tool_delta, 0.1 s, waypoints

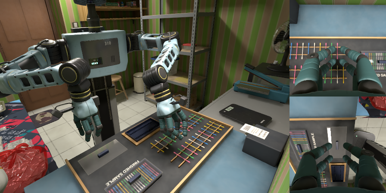R -207 347 455, 0 100 0, -68 0 73, 26, tips 19 -21 131, 19 21 131, -19 21 131, -19 -21 131. L 103 372 461, 34 87 -37, -73 0 -68, 9, tips 19 13 131, 19 -12 131, -19 -12 131, -19 12 131. Base. Camera 492, -2 43 90, 100 4 0

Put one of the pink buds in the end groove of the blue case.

R500499500500499501501t500500500i500500500m500500500r500500500 L478500539500499500499t500500500i500500500m500500500r500500500 B500500500
